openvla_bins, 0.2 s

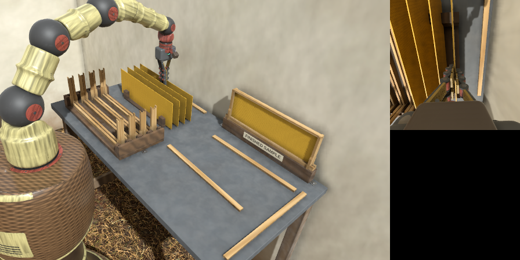R -155 -253 1643, -8 82 57, 74 -33 58, 2. Base. Camera 895, 8 -81 -58

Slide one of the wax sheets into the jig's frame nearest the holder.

129 120 122 128 128 128 0 128 128 128
